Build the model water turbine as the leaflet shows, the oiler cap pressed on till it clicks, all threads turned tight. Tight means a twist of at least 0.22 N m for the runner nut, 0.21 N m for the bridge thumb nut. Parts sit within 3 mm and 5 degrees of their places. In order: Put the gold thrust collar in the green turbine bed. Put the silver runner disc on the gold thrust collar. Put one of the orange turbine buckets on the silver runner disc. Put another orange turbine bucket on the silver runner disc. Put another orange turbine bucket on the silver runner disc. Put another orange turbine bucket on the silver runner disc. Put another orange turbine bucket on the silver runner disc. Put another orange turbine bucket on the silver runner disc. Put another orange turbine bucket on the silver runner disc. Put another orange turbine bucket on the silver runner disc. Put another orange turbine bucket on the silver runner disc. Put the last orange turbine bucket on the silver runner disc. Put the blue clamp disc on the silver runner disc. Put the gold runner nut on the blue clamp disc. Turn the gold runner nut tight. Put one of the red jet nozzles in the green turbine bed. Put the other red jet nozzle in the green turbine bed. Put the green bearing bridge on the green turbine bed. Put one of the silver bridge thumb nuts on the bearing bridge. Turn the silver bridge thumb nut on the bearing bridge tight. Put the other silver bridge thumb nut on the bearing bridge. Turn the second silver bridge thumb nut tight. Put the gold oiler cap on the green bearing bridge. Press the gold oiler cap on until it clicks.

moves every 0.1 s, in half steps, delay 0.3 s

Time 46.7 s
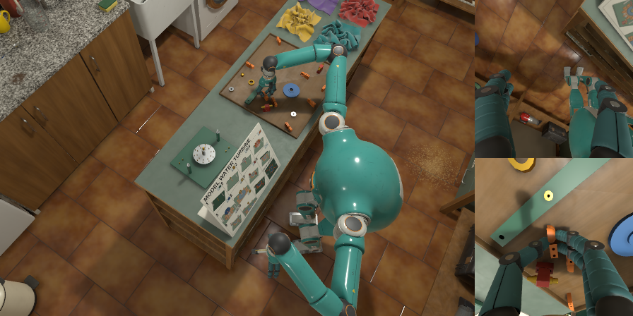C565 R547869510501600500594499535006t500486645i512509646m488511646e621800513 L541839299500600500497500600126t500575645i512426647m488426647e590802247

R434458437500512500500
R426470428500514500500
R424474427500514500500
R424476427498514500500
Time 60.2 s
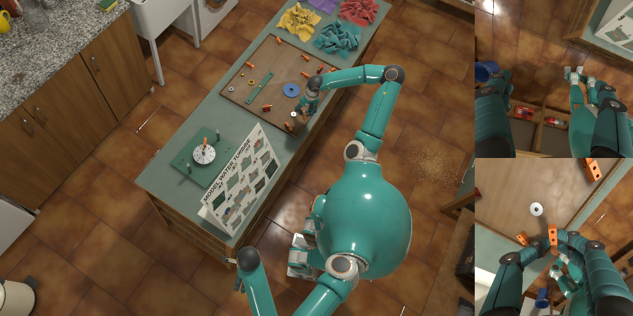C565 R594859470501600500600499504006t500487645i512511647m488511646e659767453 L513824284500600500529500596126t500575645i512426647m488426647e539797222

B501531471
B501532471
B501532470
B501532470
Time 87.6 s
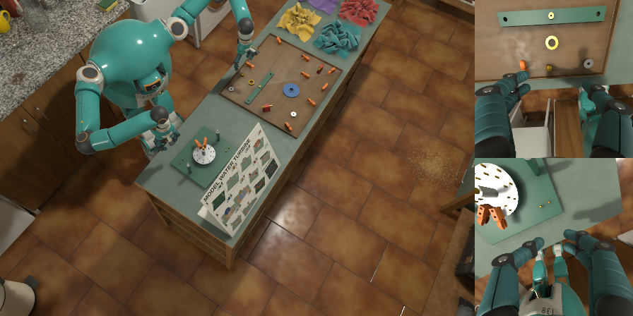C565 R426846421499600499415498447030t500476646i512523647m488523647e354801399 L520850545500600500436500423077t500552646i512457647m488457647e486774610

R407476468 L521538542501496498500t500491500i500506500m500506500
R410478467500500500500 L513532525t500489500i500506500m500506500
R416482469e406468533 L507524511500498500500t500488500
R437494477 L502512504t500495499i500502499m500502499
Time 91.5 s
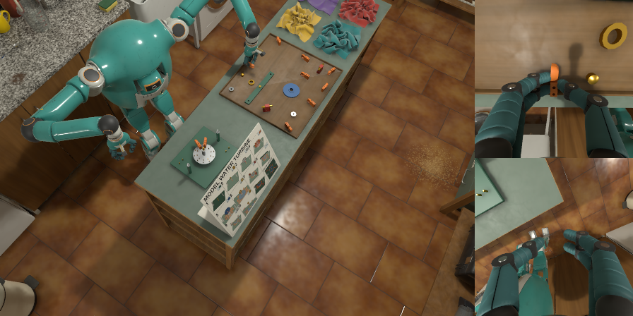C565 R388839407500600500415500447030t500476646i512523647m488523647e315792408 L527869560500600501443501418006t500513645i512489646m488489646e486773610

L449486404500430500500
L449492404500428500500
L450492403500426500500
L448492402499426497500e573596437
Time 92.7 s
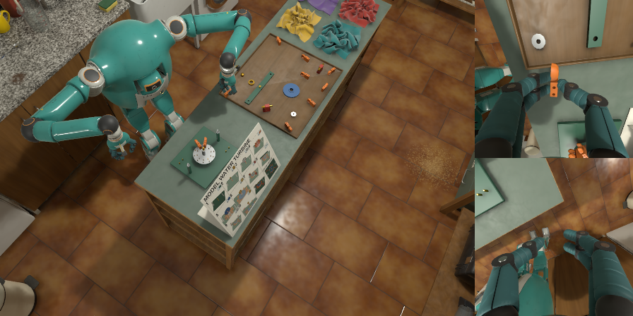C565 R388839407500600500415500447030t500476646i512523647m488523647e314792408 L495859498501600502581501442006t500513645i512489646m488489646e516812567

L447492403500426500500e483478392
L447492403498428499500e476480395
L450492403498428499500
L450492403500426500500
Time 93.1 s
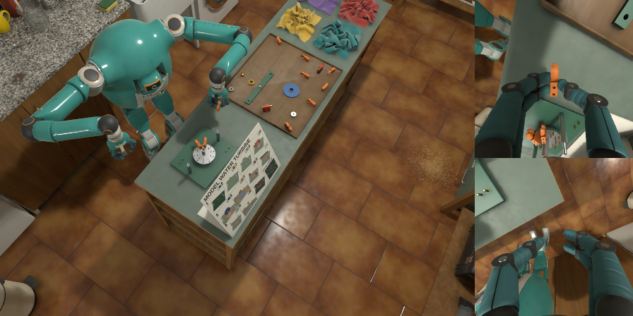C565 R388839407500600500415500447030t500476646i512523647m488523647e314792408 L484857476499600503600501493006t500513645i512489646m488489646e514810542

L448490402500426500500
L447492403498428499500
L450492407498432499500
L465494436497450501500
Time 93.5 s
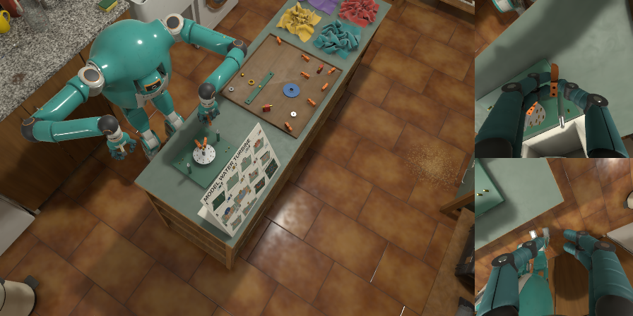C565 R388839407500600500415500447030t500476646i512523647m488523647e314792408 L473855455498600503588500547006t500513645i512489646m488489646e506808519

L478498463497472501500e476488471
L484500476500484500500e482452484
L485500479500484500500e479410489
L482500479500484500500e464384489
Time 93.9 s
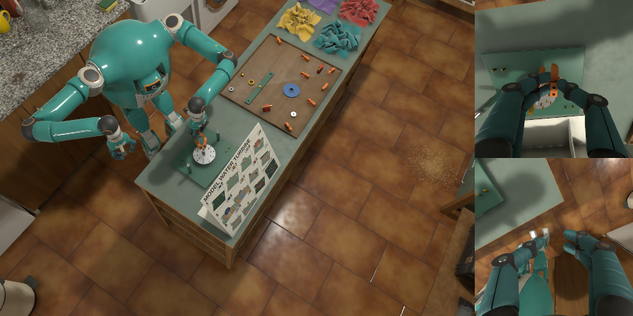C565 R388839407500600500415500447030t500476646i512523647m488523647e314792408 L464854440497600502565500576006t500513645i512489646m488489646e496806506

L489498479499482502500e450382490
L496494476499480502500e450414490
L494502475499480502500e451448481
L484524469500476500500e434462466
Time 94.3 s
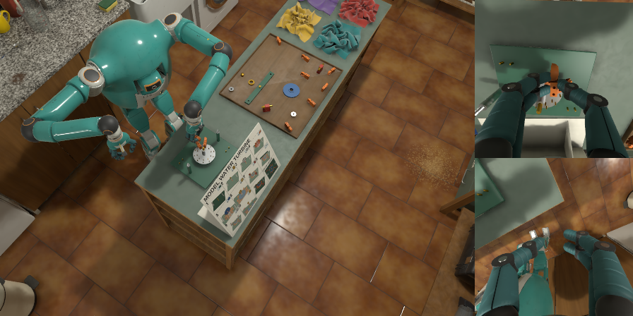C565 R388839407500600500415500447030t500476646i512523647m488523647e314792408 L461854435497600502555500584006t500513645i512489646m488489646e488783503

L481532462498474499500e425468462
L487534475498482499500e450490471
L497526493e486504489
L502516501
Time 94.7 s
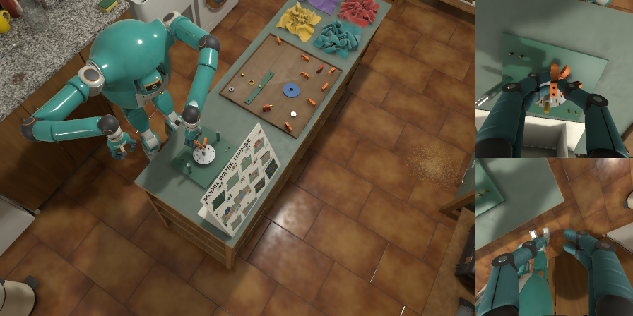C565 R388839407500600500415500447030t500476646i512523647m488523647e314792408 L458858428496600501539500592006t500513645i512489646m488489646e474774496

hold
hold
hold
hold
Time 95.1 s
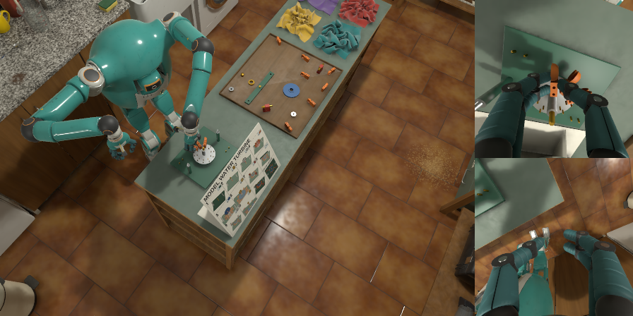C565 R388839407500600500415500447030t500476646i512523647m488523647e314792408 L458861427496600501536501593006t500513645i512489646m488489646e472775495

hold
L501504498497500498500e490488501
L502506497492500495500e484480499
L501508498e487486499
L502514501
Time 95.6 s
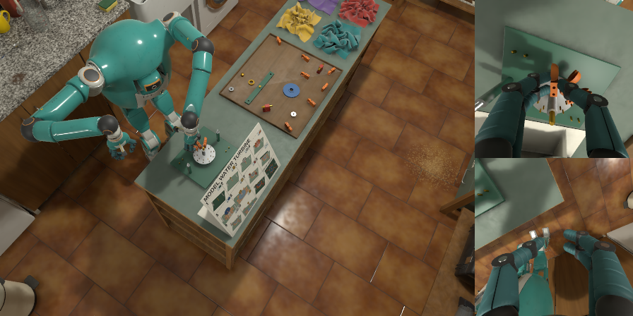C565 R388839407500600500415500447030t500476646i512523647m488523647e314792408 L458861427497600500536501593006t500513645i512489646m488489646e472774495

L500518500
L500518500
L500512500
hold
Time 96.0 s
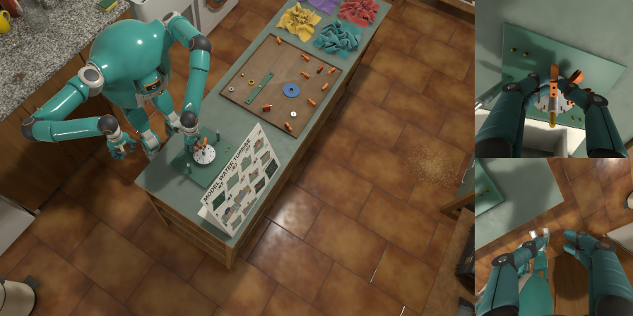C565 R388839407500600500415500447030t500476646i512523647m488523647e314792408 L458864426499600497537503593006t500513645i512489646m488489646e470773495

hold
hold
hold
L500500500t500492497i500506498m500506498
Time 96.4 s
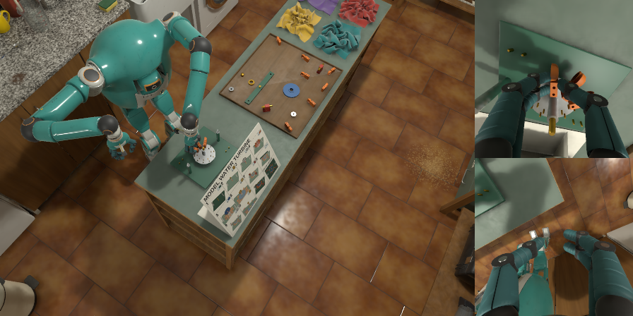C565 R388839407500600500415500447030t500476646i512523647m488523647e314792408 L458866426499600497537504593006t500513645i512489646m488489646e470773494

Lt500499500i500501500m500501500
L500498500t500502500i500499500m500499500
L500496500t500503500i500497500m500497500
L500488500
L500478500
L500476500i500498500m500498500
L500480500
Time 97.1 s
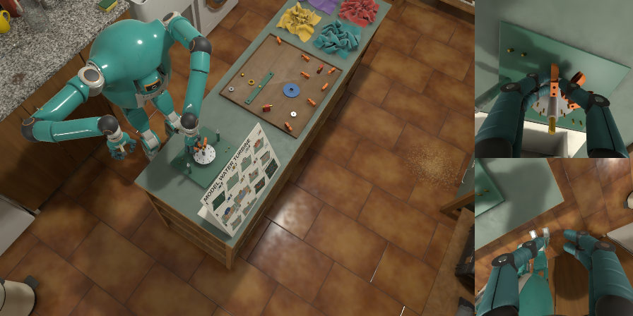C565 R388839407500600500415500447030t500476646i512523647m488523647e314792408 L458864426499600497537503593012t500516645i512486647m488486647e470773495

L500488500
Lm500499500
Lt500501500
L500500500
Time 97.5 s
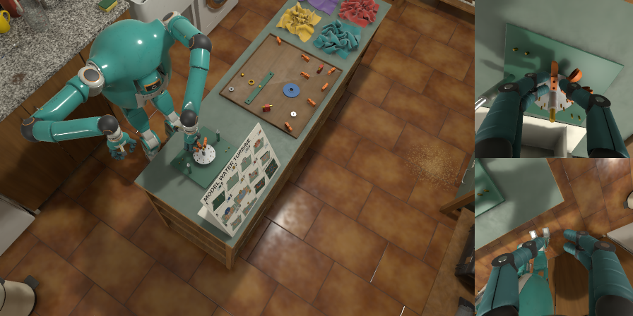C565 R388839407500600500415500447030t500476646i512523647m488523647e314792408 L458860426499600497537503593014t500516645i512485647m488485647e470771496

L501496503t500504500i500496500m500496500
L507484511500504500500t500508500i500491500m500492500
L516476524500510500500i500492500
L532480551500520500500
L549490576500530500500
L556498587500534500500m500499500
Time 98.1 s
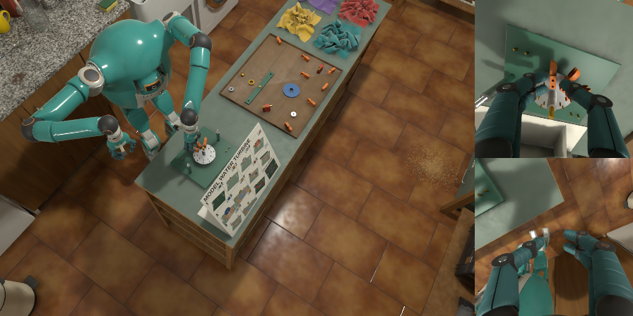C565 R388839407500600500415500447030t500476646i512523647m488523647e314792408 L459858428499600497539503592025t500522646i512479647m488480647e472768498

L557500590500534500500
L557500590503532499500
L557502590503528499500
L557502590503520499500
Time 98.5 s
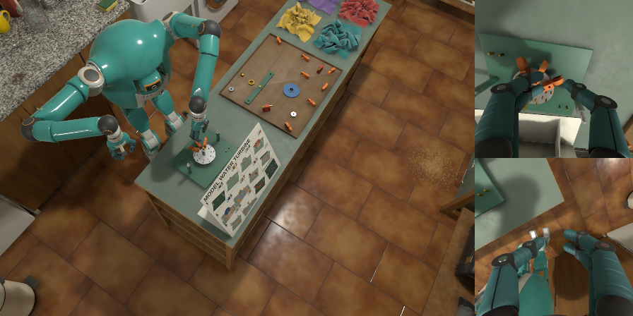C565 R388839407500600500415500447030t500476646i512523647m488523647e314792408 L470856445498600496558504581031t500525645i512476647m488476647e485761514

L557502590503512499500
L557502590502502501500
L557504590500496500500e544516599
L557504590501494498500e546530607
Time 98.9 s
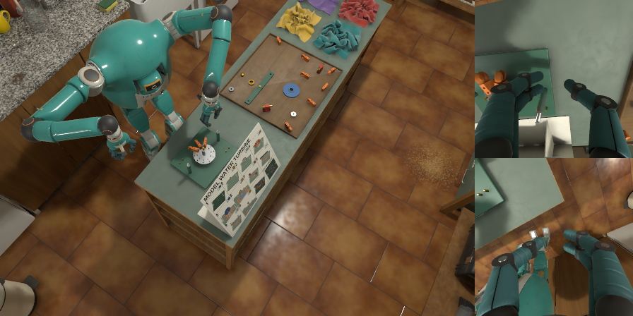C565 R388839407500600500415500447030t500476646i512523647m488523647e314792408 L482856465498600498572503569031t500525645i512476647m488476647e495760532

L557504590503494499500e541540608
L557502590e531544609
L557502590e521548613
L557504590501504498500e508544604
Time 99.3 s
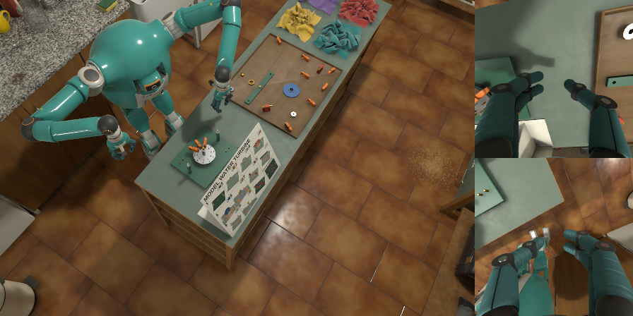C565 R388839407500600500415500447030t500476646i512523647m488523647e314792408 L495857485498600498571503571032t500525645i512476647m488476647e504765555

L557504590503508499500e499544599
L555502589503512499500e492544596
L557502590501514498500e483540591
L558504588500514500500
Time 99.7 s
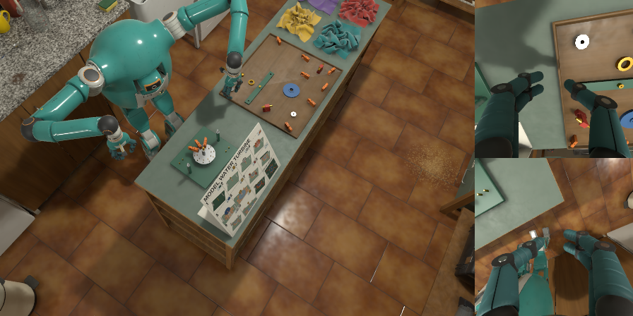C565 R388839407500600500415500447030t500476646i512523647m488523647e314792408 L507858505499600498571502570032t500525645i512476647m488476647e506776579

L558502588500514500500
L557504590503514499500
L557504590501512498500
L556502587501512498500
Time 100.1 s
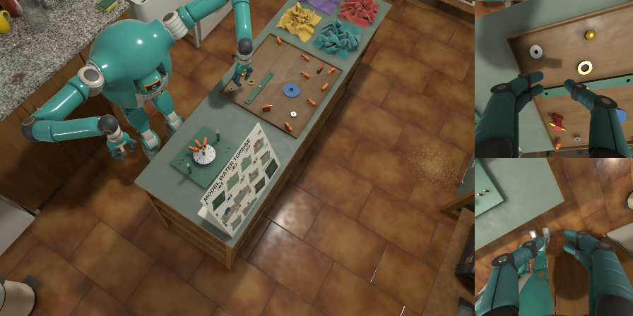C565 R388839407500600500415500447030t500476646i512523647m488523647e314792408 L520858525498600498578502562032t500525645i512476647m488476647e501784598

L556502587501514498500e472528544
L558504588501514498500e474526538
L556504587501514498500e478522531
L557502590501514498500e483516523
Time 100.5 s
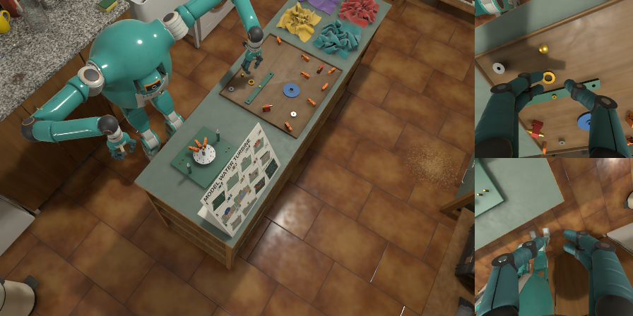C565 R388839407500600500415500447030t500476646i512523647m488523647e314792408 L532858545499600499584501554032t500525645i512476647m488476647e495790610

L557504590500514500500e488512516
L557506590503514499500
L558504588501514498500
L558504588501514498500
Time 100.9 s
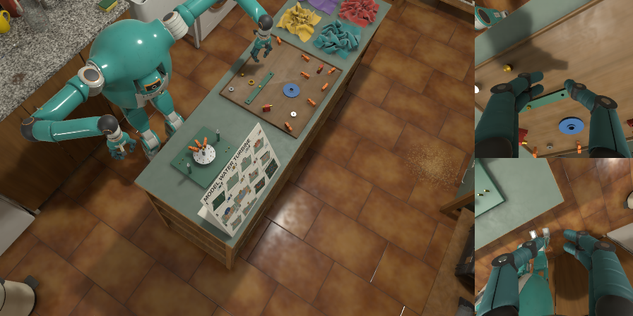C565 R388839407500600500415500447030t500476646i512523647m488523647e314792408 L545859565499600499589501545032t500525645i512476647m488476647e490794616

L557504590501514498500
L555504586501514498500
L553506581501512498500
L546508569501510498500
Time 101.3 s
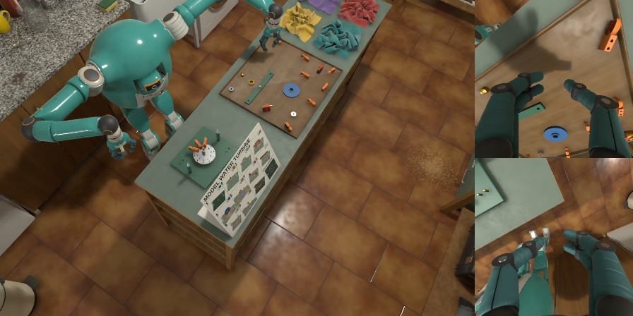C565 R388839407500600500415500447030t500476646i512523647m488523647e314792408 L557860585499600500593501536032t500525645i512476647m488476647e491793616

L536510556501510498500
L523514535
L514518518501502498500
L507512507
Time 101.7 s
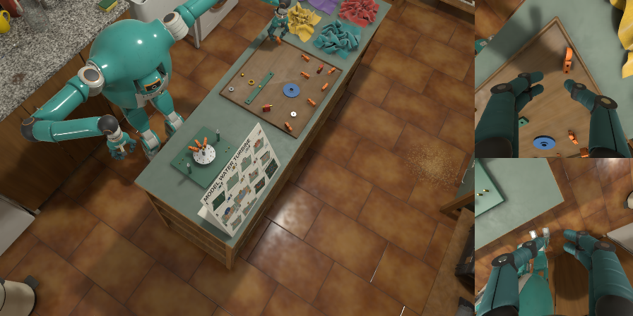C565 R388839407500600500415500447030t500476646i512523647m488523647e314792408 L568862602500600500596500527032t500525645i512476647m488476647e495791610

hold
hold
hold
hold
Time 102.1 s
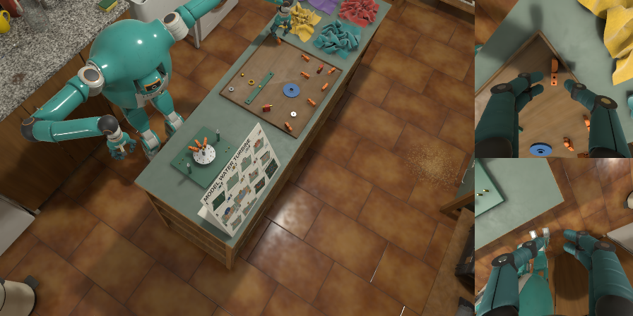C565 R388839407500600500415500447030t500476646i512523647m488523647e314792408 L571864606500600501597500525032t500525645i512476647m488476647e497790607

L499514502t500495500i500506500m500505500
L501528503500502500500
L502534501t500495500m500505500
L502532501t500495500i500506500m500505500
